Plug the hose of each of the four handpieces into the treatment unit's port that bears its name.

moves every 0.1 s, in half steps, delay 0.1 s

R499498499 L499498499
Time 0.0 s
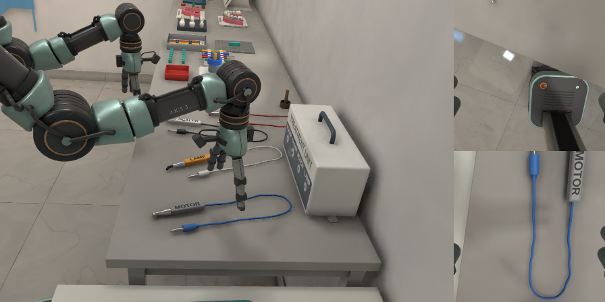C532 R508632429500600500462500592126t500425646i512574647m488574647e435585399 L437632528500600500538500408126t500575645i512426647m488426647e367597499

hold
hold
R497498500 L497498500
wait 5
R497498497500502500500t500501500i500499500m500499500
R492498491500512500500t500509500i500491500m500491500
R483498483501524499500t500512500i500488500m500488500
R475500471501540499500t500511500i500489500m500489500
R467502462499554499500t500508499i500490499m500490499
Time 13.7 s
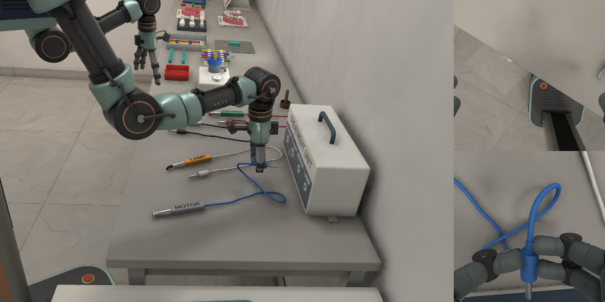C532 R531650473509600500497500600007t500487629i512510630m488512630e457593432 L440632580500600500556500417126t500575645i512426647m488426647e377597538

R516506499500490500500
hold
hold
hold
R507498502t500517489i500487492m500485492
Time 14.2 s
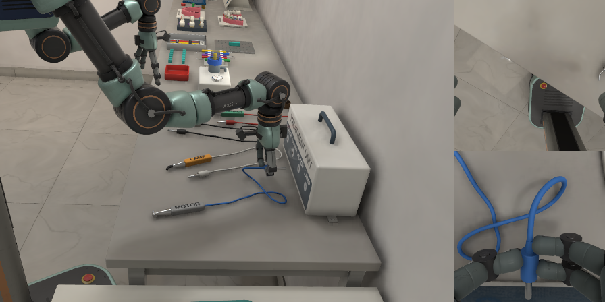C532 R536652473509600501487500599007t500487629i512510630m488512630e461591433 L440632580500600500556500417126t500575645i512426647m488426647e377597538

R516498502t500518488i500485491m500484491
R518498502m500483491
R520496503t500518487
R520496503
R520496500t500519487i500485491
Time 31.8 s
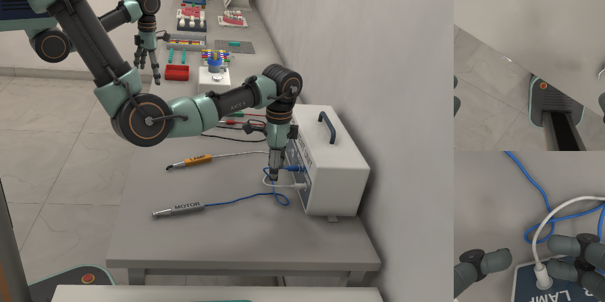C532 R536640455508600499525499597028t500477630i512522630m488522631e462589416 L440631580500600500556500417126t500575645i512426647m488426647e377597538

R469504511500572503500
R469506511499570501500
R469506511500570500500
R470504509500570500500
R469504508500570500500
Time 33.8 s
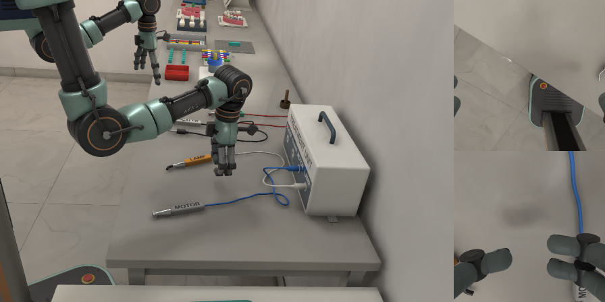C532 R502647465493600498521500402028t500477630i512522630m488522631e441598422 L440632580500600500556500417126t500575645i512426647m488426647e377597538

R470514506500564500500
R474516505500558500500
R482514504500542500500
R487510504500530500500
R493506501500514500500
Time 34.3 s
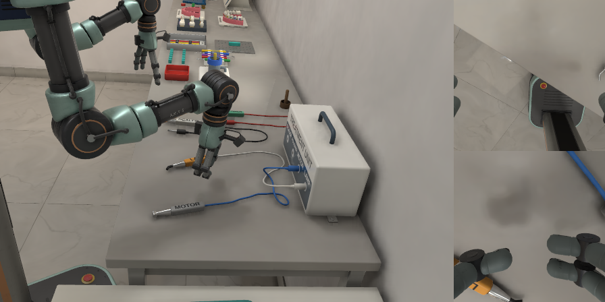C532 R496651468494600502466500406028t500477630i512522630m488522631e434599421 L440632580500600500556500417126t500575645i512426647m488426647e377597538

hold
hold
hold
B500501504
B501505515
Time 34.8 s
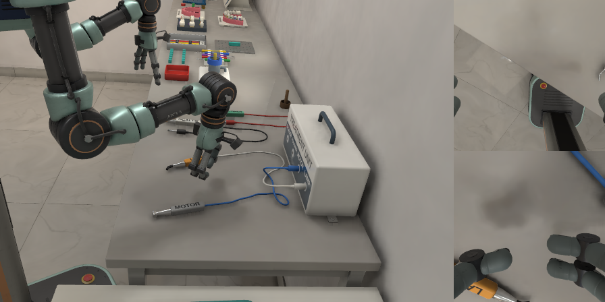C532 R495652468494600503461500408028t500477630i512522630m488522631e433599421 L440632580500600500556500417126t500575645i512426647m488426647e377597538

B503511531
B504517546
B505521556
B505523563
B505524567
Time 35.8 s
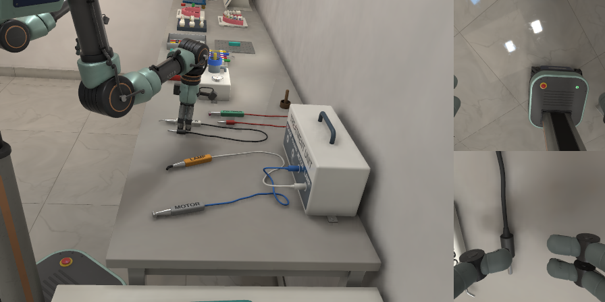C532 R476652531493600500498500400028t500477630i512522630m488522631e437599462 L382632614500600500583500444126t500575645i512426647m488426647e342597550

hold
hold
R507510493t500502500i500499500m500498500 B500500500
R509522495t500503499
R506528497t500507497i500495498m500495498 L496500501
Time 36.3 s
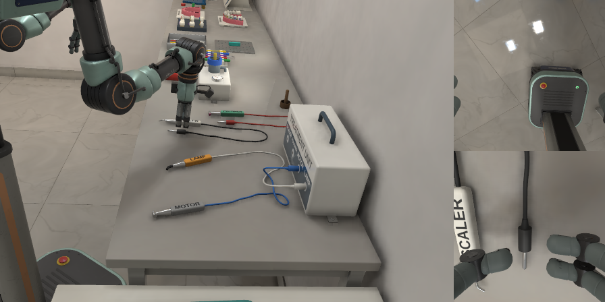C532 R475654534493600500501500400027t500478630i512522630m488521631e436599466 L378631614500600500584500446126t500575645i512426647m488426647e338597551

R503528500t500502499i500498500m500498500
R501530499t500506497i500495498m500495498
R500528497t500497502i500501501m500501501
R500522497i500501501m500502501
R500514497
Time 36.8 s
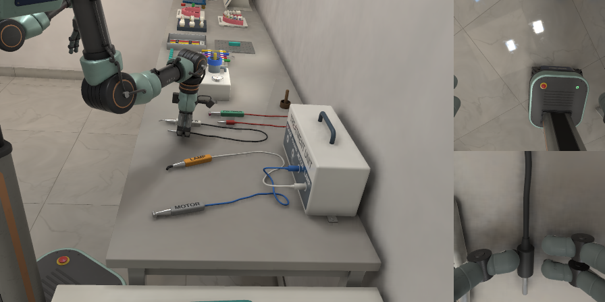C532 R475662534493600500501500400019t500482628i512518629m488518630e437599467 L378632615500600500584500446126t500575645i512426647m488426647e337597551

hold
Rt500499500
hold
hold
hold
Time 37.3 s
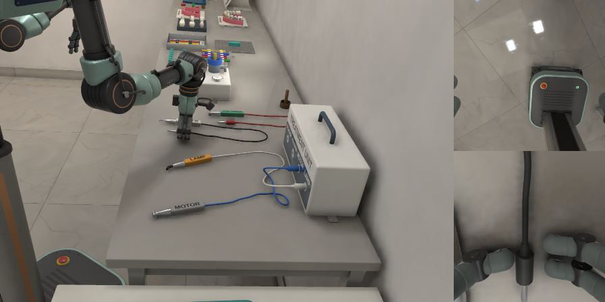C532 R476663534493600500501500400024t500479630i512520630m488520631e436599467 L378632615500600500584500446126t500575645i512426647m488426647e337597551

Rt500505500i500495500m500495500
hold
Rt500505500i500495500m500495500
Rt500503500i500495500m500495500
Rt500503500i500495500m500495500
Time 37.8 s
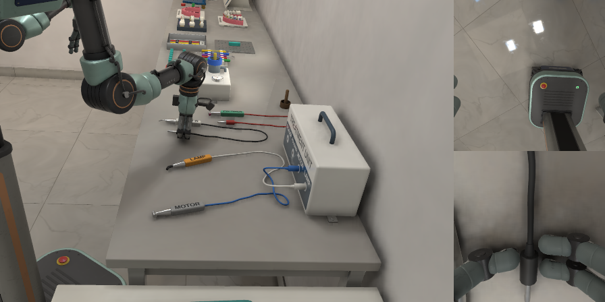C532 R476663534493600500501500400014t500484629i512515630m488515631e436599467 L378632615500600500584500446126t500575645i512426647m488426647e337597551

Rt500503500i500495500m500495500
Rt500498500i500495500m500501500
Rt500500499i500499500m500499499
Rt500507496i500495497m500494497
Rt500513492i500491494m500489494
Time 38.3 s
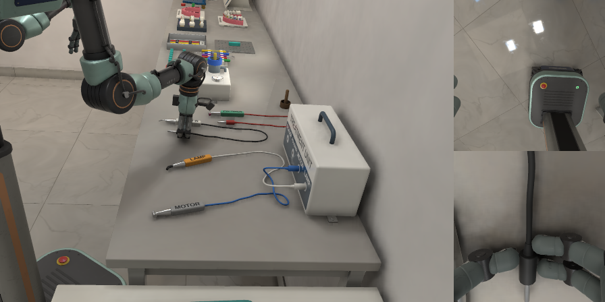C532 R476663534493600500501500400011t500483630i512510631m488513631e437599467 L378632615500600500584500446126t500575645i512426647m488426647e337597551

Rt500516490i500488493m500486493
Ri500488493
Rt500515491
Rm500487493
hold
Rm500486493
hold
R499494499
R500482497500496500500
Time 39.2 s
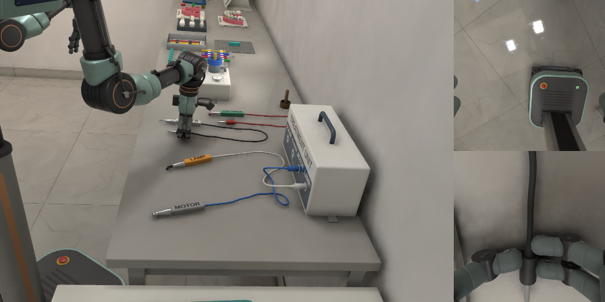C532 R476663534493600500501500400007t500486629i512509630m488511630e437599467 L378632615500600500584500446126t500575645i512426647m488426647e337597551

R504464496500490500500
R509446495500484500500
R517444492501470501500
R526454489501452501500
R533468485500440500500
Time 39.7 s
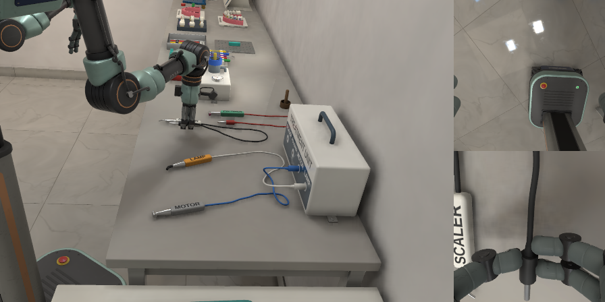C532 R478653533493600499515500401007t500486629i512509630m488511631e440599465 L378632615500600500584500446126t500575645i512426647m488426647e337597551

R534486484500438500500
R534494484500438500500
R534496484500436500500
R534496484500434500500
R534496484499436499500
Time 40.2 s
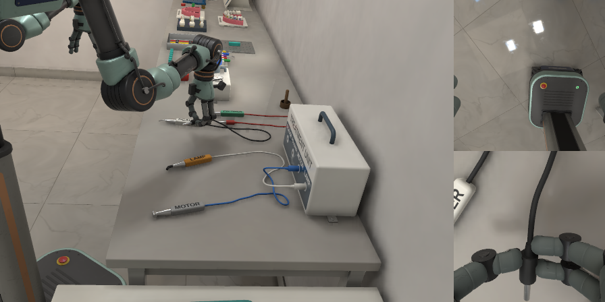C532 R488649529494600496568501426007t500486629i512509630m488511631e449596464 L378632615500600500584500446126t500575645i512426647m488426647e337597551

R534496484499436499500
R534496484500436500500
R533496485500436500500
R534496484500436500500
R534496484500436500500
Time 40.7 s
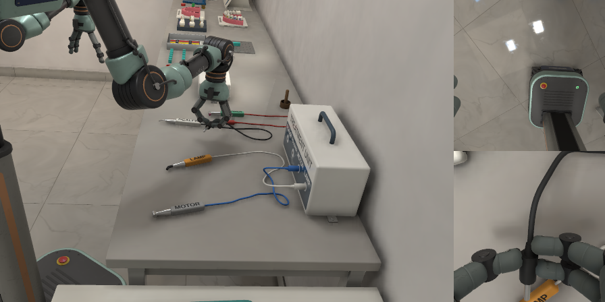C532 R497649525498600492598500478007t500486629i512509630m488511631e456594462 L378632615500600500584500446126t500575645i512426647m488426647e337597551

R534496484500436500500
R534494484500436500500
R534494484501436499500
R533496485501436499500
R533496482499436499500
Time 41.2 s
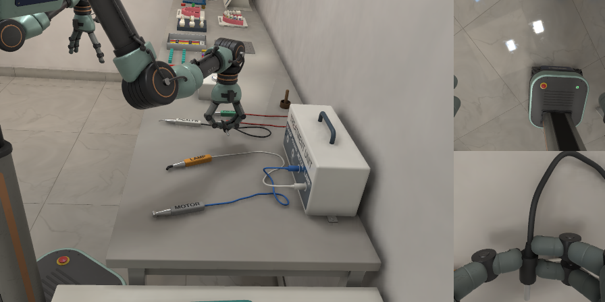C532 R508648521503600493592500539007t500486629i512509630m488511631e462590458 L378632615500600500584500446126t500575645i512426647m488426647e337597551

R533496482499436499500
R533496485500436500500
R533496485500436500500
R534494484501436499500
R536496483501436499500
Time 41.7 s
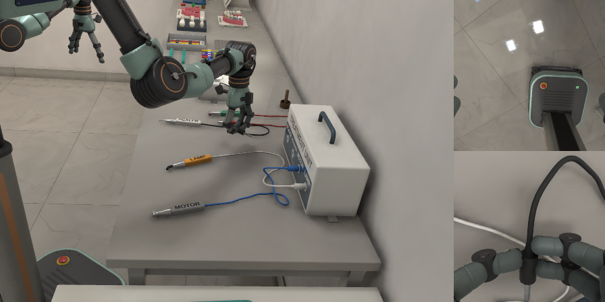C532 R518648516507600496553500585007t500486629i512509630m488511631e467586454 L378632615500600500584500446126t500575645i512426647m488426647e337597551

R540500484499436499500
R543508490499442499500
R545514495500450500500
R542516498500462500500
R535514499501472499500
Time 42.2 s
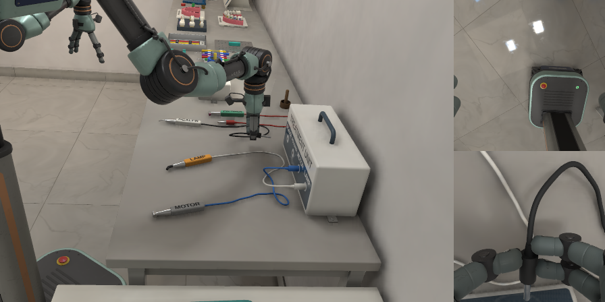C532 R530650513508600500500500600007t500486629i512509630m488511631e473582453 L378632615500600500584500446126t500575645i512426647m488426647e337597551

R520508500501484499500
R506502500
R499498499499498499500
hold
R497496500
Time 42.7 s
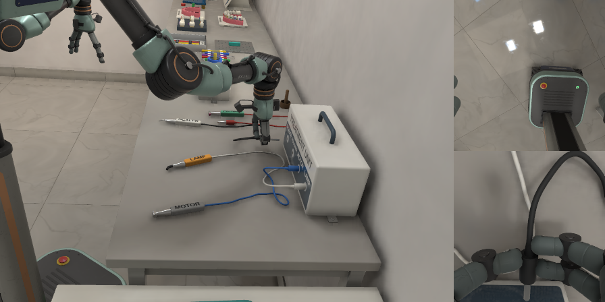C532 R535652513508600501486500599007t500486629i512509630m488511631e474582457 L378632615500600500584500446126t500575645i512426647m488426647e337597551

hold
R503496500t500518488i500485491m500484490
R510496502t500519487m500483490
R517496503501500499500
R518496505
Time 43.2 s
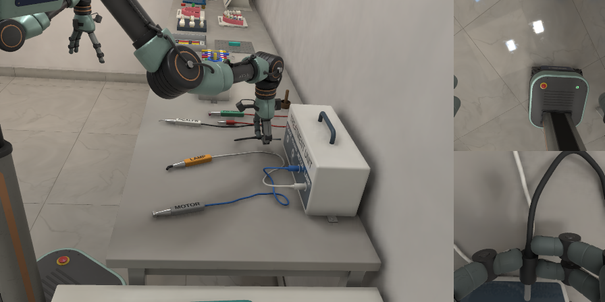C532 R537652514509600501485500599007t500487629i512509630m488511631e475582458 L378632615500600500584500446126t500575645i512426647m488426647e337597551

R520494503500500497500
R518496502
R520496500
R520496500
R520496500
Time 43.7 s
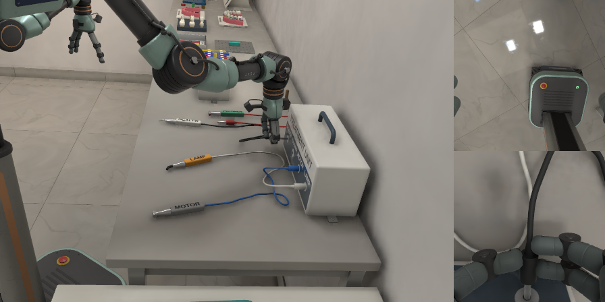C532 R543652515510600502485500599007t500487629i512509630m488511631e477580462 L378632615500600500584500446126t500575645i512426647m488426647e337597551

R520498500
R527496502
R527498502
R531496501
R540496501
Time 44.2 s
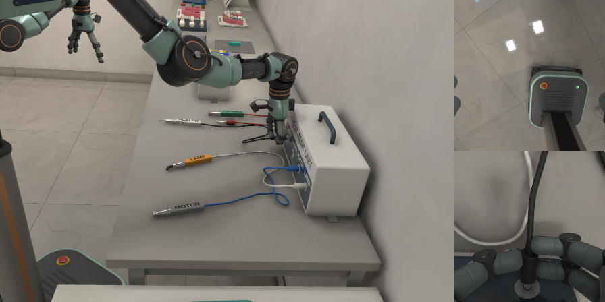C532 R547652515509600501486500599007t500487629i512509630m488511631e479579467 L377632615500600500584500446126t500575645i512426647m488426647e337597551

R544498503
R541498502
R542496501
hold
R531498501
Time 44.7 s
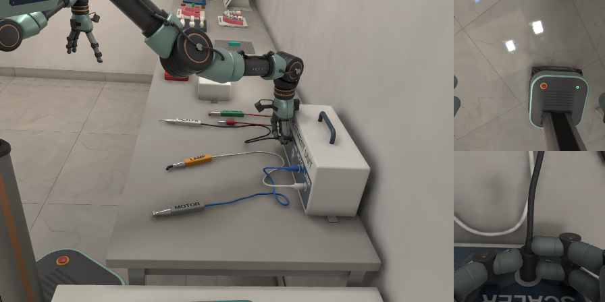C532 R550652515508600501486500599007t500487629i512509630m488511630e482576472 L376631615501600500584500446126t500575645i512426647m488426647e337597551

R516498502
R503498500
R493498498
R489498500
R489498500
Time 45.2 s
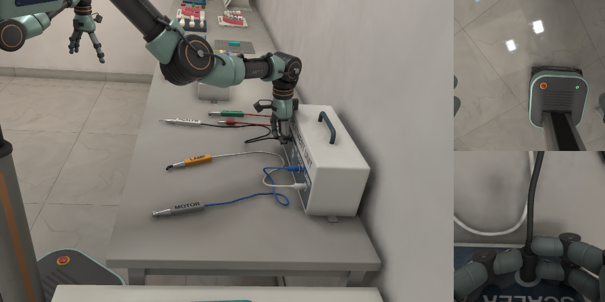C532 R550652515510599501486500599006t500487629i512509630m488511631e480578468 L379632615500600500584500446126t500575645i512426647m488426647e338597551

hold
hold
hold
Rt500517488i500487492m500485491
Rt500507495i500497497m500495496
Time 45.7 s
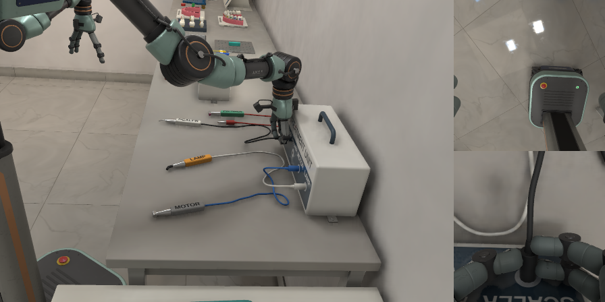C532 R550652515510599502486500599006t500487629i512509630m488511631e480578467 L378632615500600500584500446126t500575645i512426647m488426647e337597551

Rt500495501i500509500m500506499
Rt500490501i500513501m500511500
Rt500489501i500513501m500511500
Rt500492500i500508501
Rt500497499i500503500m500503500
R499498499t500501500
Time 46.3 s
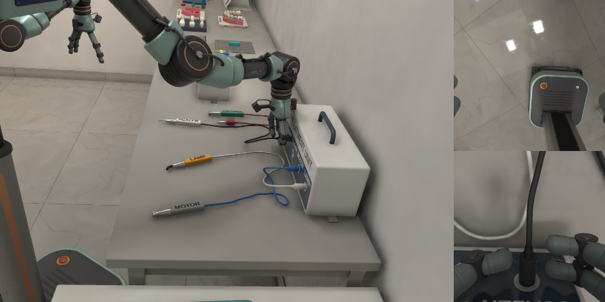C532 R548652515510600502485500599029t500476630i512522631m488522630e480578467 L378632615500600500584500446126t500575645i512426647m488426647e337597551

Rt500501500m500499500
hold
R493488498
R484472498
R469458496500508500500
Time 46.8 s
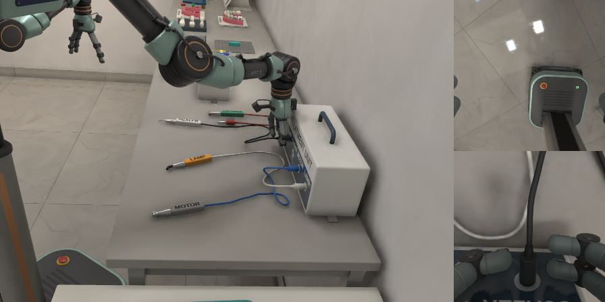C532 R548651515510600502486500599029t500477629i512522631m488522630e480578466 L378632615500600500584500446126t500575645i512426647m488426647e337597551

R446446496500520500500
R431452500500536500500
R430472508501554501500
R442488520503566503500
R464500532503570500500
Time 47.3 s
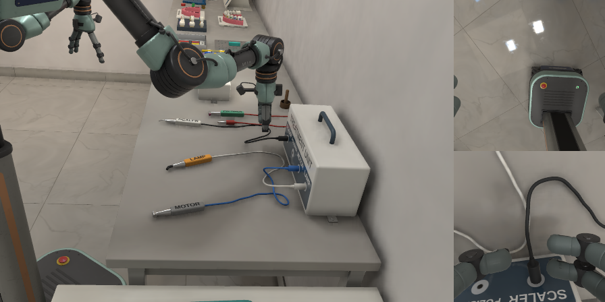C532 R535640515510599499512499599029t500477629i512522631m488522630e477580456 L378631614500600500584500446126t500575645i512426647m488426647e337597551

R481504538503572500500
R483506538503570500500
R484506535501568499500
R484506535503570497500
R482504534503568497500
